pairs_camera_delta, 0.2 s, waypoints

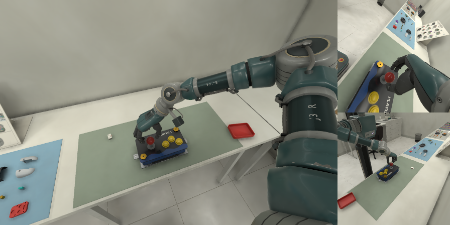R -77 103 589, 0 70 72, -96 20 -19, 42, tips 15 18 125, 24 75 125, 6 75 125, -10 40 66, -21 39 60. Base. Head -20 46. Camera 607, 0 -69 -72

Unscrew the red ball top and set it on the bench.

position x=+0 y=+7 z=+9 rotation rx=+0.1 ry=+0.0 rz=+0.0 grip=-2 thumb thumb_x=+0 thumb_y=+2 thumb_z=+0 index index_x=+0 index_y=-1 index_z=+0 middle middle_x=+0 middle_y=-1 middle_z=+0 ring ring_x=+0 ring_y=+0 ring_z=+0 little little_x=+1 little_y=+0 little_z=+0
